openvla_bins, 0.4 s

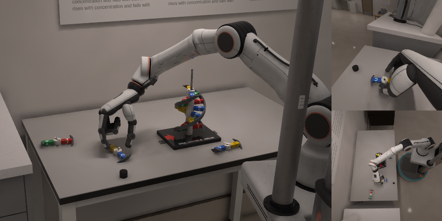R -167 113 1662, 6 100 -3, -96 5 -26, 31, tips 21 31 177, 22 104 178, 9 62 105, -14 57 94, -30 55 84. Camera 794, 3 -92 -38

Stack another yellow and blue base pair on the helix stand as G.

128 143 135 128 128 128 13 128 138 128 128 117 128 128 128 128 128 128 128 128 128 128
